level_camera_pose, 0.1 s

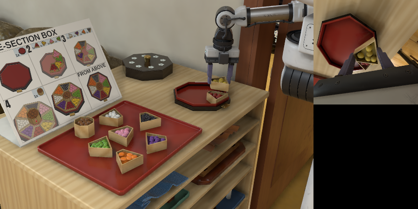R 229 557 1276, -1 100 0, 100 1 3, 57. Base. Camera 630, 1 46 89, 100 -1 0
R557639569499600500600501503057 B500500500

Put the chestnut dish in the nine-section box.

R557642570499600500600501503053
